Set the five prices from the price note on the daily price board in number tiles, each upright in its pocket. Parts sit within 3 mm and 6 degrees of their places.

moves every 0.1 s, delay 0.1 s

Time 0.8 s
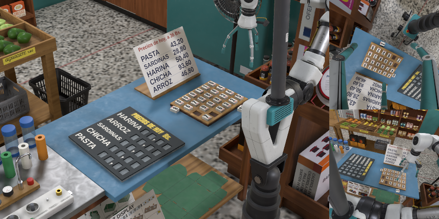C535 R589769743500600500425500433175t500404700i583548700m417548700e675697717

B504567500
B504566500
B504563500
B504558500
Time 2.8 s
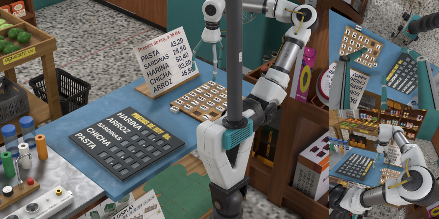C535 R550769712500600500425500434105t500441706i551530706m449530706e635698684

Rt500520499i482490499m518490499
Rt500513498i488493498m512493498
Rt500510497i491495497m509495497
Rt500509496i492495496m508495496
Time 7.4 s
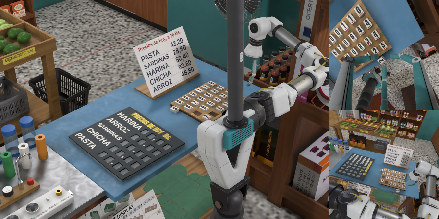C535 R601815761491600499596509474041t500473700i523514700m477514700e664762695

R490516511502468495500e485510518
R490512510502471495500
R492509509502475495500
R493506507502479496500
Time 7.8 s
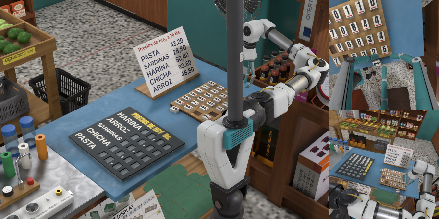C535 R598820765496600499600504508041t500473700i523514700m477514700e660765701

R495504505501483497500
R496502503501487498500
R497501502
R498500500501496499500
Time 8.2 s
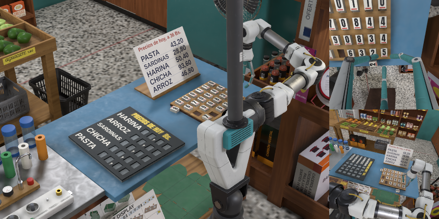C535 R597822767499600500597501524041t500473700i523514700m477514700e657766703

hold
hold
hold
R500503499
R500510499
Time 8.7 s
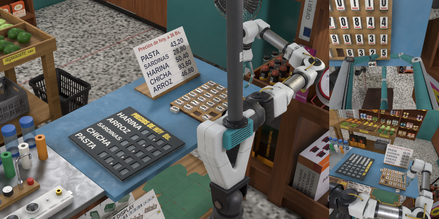C535 R597822767500600500597500525041t500473700i523514700m477514700e657766703

R500529498500499500500
R500545498
R500541498
R500526498
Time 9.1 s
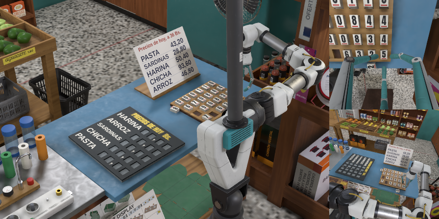C535 R597831767500600500597500526041t500473700i523514700m477514700e658766702

hold
hold
hold
hold
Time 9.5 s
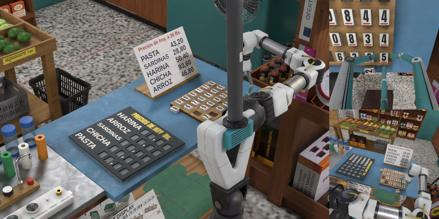C535 R597836767500600500597500526041t500473700i523514700m477514700e658766702

hold
R500500498
R500502497
R500506497
R500508497
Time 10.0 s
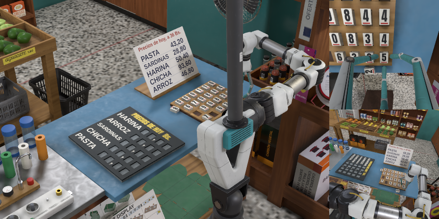C535 R597837767500600500597500526041t500473700i523514700m477514700e659766702

R500509498
R500509498
hold
hold
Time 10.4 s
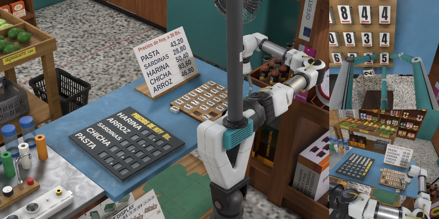C535 R597840766500600500597500526041t500473700i523514700m477514700e659766701

hold
hold
Rt500507500i494496500m506496500
hold
hold
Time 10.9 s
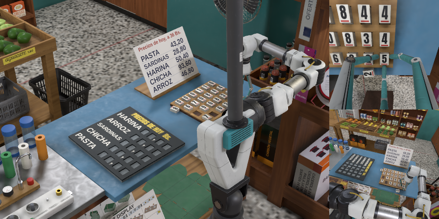C535 R597840766500600500597500526031t500478700i520512700m481511700e659766701

Rt500503500i496497500m502498500
Rt500504499i494495498m503498499
Rt500505499i492494498
Rt500506498i490493496m504498498
Rt500507498i489492496
Ri489491495m505497498
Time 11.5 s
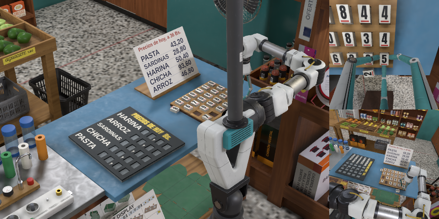C535 R597841766500600500597500526029t500479700i518511700m482510699e659766701

hold
hold
R500492499
R499485499500501500500
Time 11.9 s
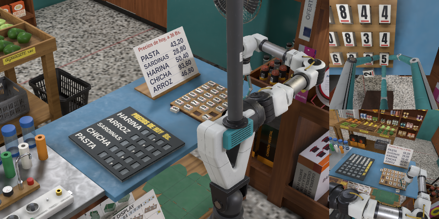C535 R597840766500600500597500526028t500479700i517511699m482509699e659766701

R495480496500502500500
R489479493500504500500
R478482486500508500500
R466486479500513500500
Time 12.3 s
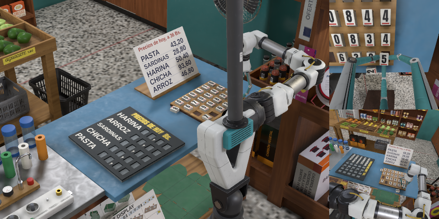C535 R594835765500600500598500522028t500479700i517511699m482509699e658766702

R452491470500519500500
R440494463500524500500
R432497458500527500500
R428498455500528500500
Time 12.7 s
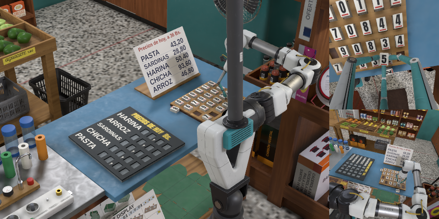C535 R577833755500600500600500499028t500479700i517511699m482509699e652769708

R427498455500528500500e461510528
R427498454499529500500
R428498455499529500500
R428499454499529500500
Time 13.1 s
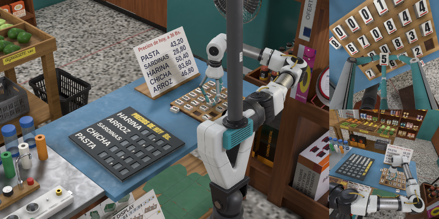C535 R554833742500600500595500469028t500479700i517511699m482509699e638772717

R428499455500529500500
R427499454500529501500
R427498455500529501500e432509521
R427498455500529501500
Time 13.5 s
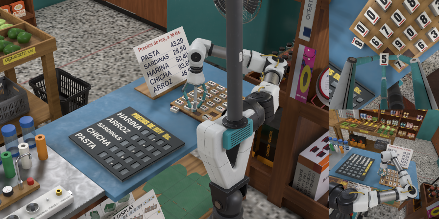C535 R534833730500600500583500444028t500479700i517511699m482509699e624775724

R428498455500529500500
R428499455500529500500
R428498454500529500500
R428499455500529501500e421503498
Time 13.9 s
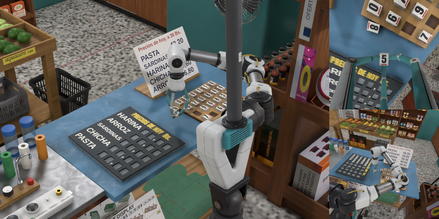C535 R508833715500600499558499419028t500479700i517511699m482509699e593778729

R431499456500528501500e427492495
R436499459500526501500e433489492
R445500465501522501500
R455504471501518501500
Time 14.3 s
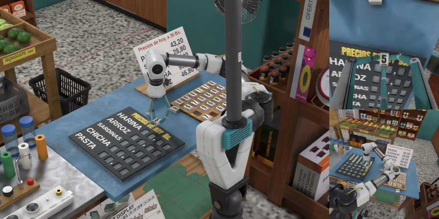C535 R487833702500600500533500406028t500479700i517511699m482509699e570776728

R468507480500513501500
R479509486500509500500
R489506492
hold
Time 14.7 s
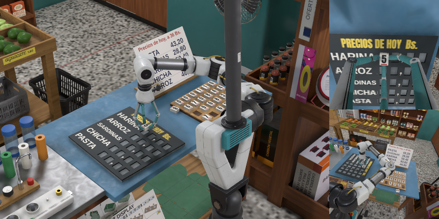C535 R478835697500600500521500402028t500479700i517511699m482509699e561777725

hold
hold
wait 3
R500503499500497500500
R499507500500495500500
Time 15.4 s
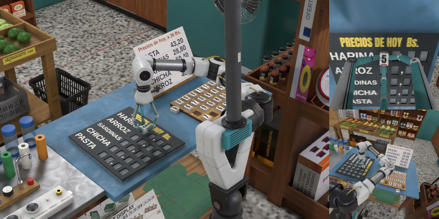C535 R478836697500600500521500402028t500479700i517511699m482509699e561777725

R499509501
R499508500
R500507499
R500506498
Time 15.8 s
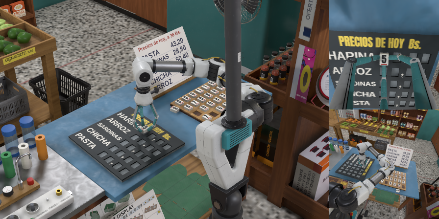C535 R478839697500600500525500403028t500479700i517511699m482509699e561778725

R500506499
R500505499
hold
hold
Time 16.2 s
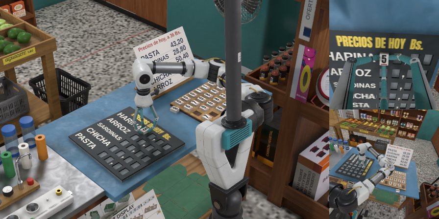C535 R478841697500600500525500403028t500479700i517511699m482509699e561779725

Rt500501500i500499501m501501501
Rt500502500i500498501m502501501
Ri499496501m503501501
Rt500504499i498494500m504501500
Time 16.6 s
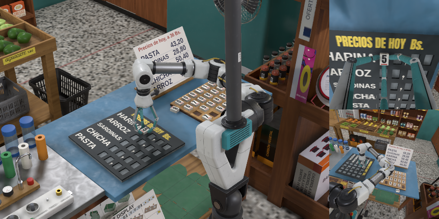C535 R478840697500600500525500403030t500479700i518512700m482510700e561779725

Ri498495500m503501500
Rt500501500i499499500m501500500
Rt500499500i500501500m499500500
Rt500498500i501501500m498500500
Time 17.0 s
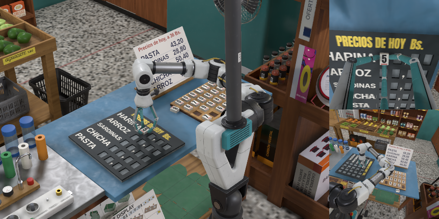C535 R478840697500600500525500403030t500478700i518512700m482511700e561779725

Rt500498500i502501500m497501500
Rt500497500i503502500m497501500
Rt500495500i506503500m493504500
Rt500494500i507503500
Ri506502500m494504500
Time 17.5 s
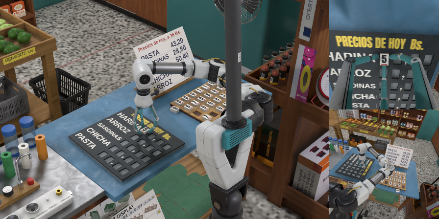C535 R478841697500600500525500403041t500473700i523514700m477513700e561779725

Rt500498500i504501500
Rt500499499
hold
Rt500502499i499499499m502499499
R500499498t500510498i490494497m510494497
R500497499t500518496i479488494m521488494
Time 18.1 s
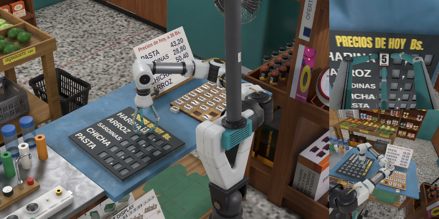C535 R478841697500600500525500403043t500472699i525514699m476514699e561779725

R500491498t500523493i472484490m528484490
R500485499500499500500t500493502i506503502m493504502
R503481502500497500500t500491503i509503503m491505503
R506480507500493500500t500490503i509504503m490506503
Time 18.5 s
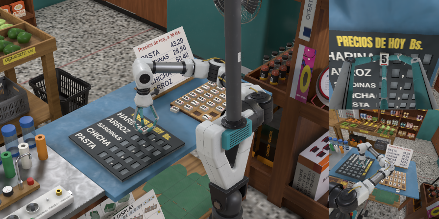C535 R478838697500600500525500403032t500477698i519512698m482511698e561778725

R513482516500487500500t500497501i504502501m496502501
R519486525500480500500t500501500i499500500m501500500
R528492537500471500500t500503499i498499499
R535496547500463500500t500502499
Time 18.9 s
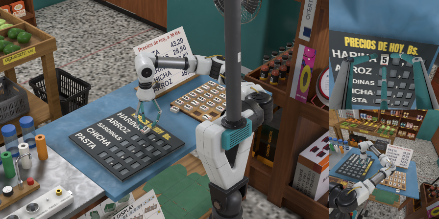C535 R482833703500600500539500408045t500471700i525514700m475514700e568775727

R540498553501458500500
R542498556501455500500
R543499557501454500500
R543499557500454500500
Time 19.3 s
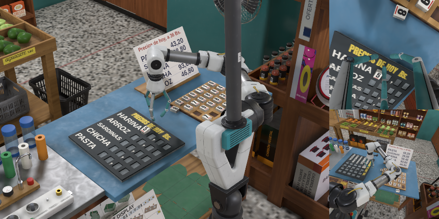C535 R494833720500600500575500434042t500473699i524514699m476514700e584774730

R543499557500454500500
R542499556500455500500
R540498554501456500500
R538499550501459500500
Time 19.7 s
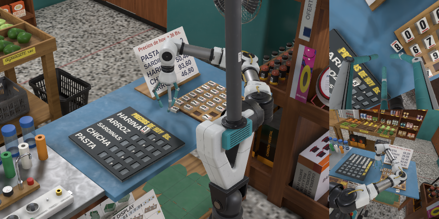C535 R508833738500600499598500478042t500473699i524514699m476514700e597773730

R533500543501465500500
R527502535501471500500
R519505525501479500500
R512506516501486500500
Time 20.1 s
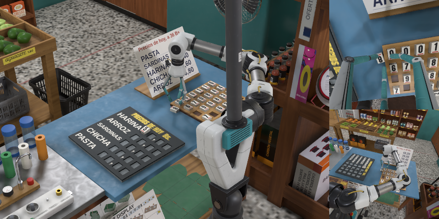C535 R518834752500600500599500516042t500473699i524514699m476514700e604773729

R506505508
hold
R501500500
R500499499500499500500
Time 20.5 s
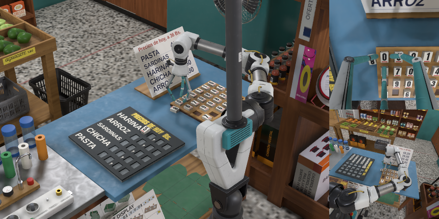C535 R520835755500600500597500524042t500473699i524514699m476514700e605773729

hold
R500499498
hold
R500500498
R500504498
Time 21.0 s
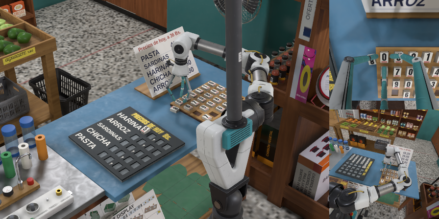C535 R521836755500600500597500525042t500473699i524514699m476514700e605773729

R500510498
R501513498
R501512498
hold
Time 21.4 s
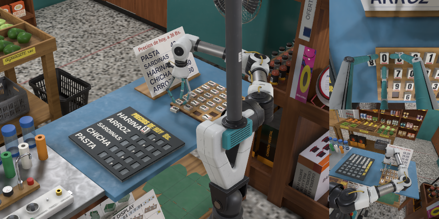C535 R521839755500600500597500525042t500473699i524514699m476514700e606775729

hold
R500501499m500499500
hold
R500499499
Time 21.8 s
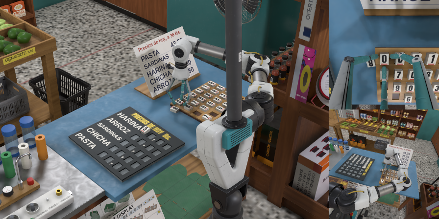C535 R521840755500600500597500525042t500473699i524514699m476514700e606775728

hold
Rt500507500i494496500m501500500
Rm507496500
Ri495497500
Rt500503500i496498500
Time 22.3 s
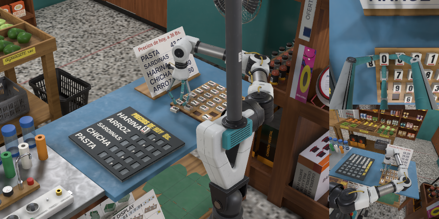C535 R521840755500600500597500525031t500478700i520511700m481511700e606775728

Rt500505500i494497500
Rt500506500i492496499m503499499
Rt500507499i491494498m504498498
Rt500507497i490492496m506498497
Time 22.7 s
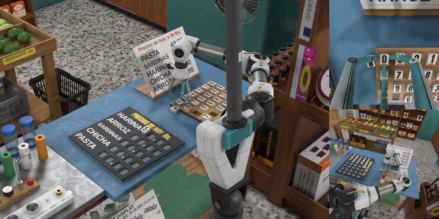C535 R521840755500600500597500525029t500480701i518512701m481511700e606775729

Ri490490495m507497497
hold
hold
hold
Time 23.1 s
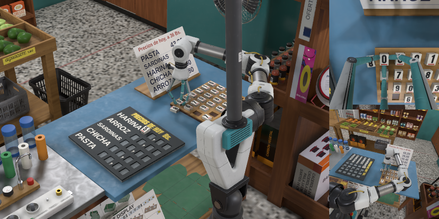C535 R521840755500600500597500525029t500479699i518511700m482510699e606775728

R500492499
R499485498500501500500e498492501
R497479494500503500500
R495479489500507500500
R490481479500514500500
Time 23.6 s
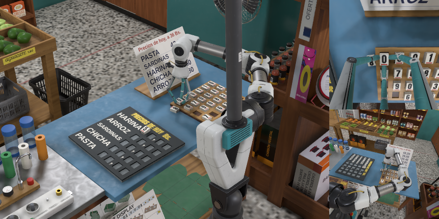C535 R520837754500600500597500523029t500479699i518511700m482510699e605773729

R484486468500521499500
R477490455500531499500
R471495444500538499500
R467497436500543500500
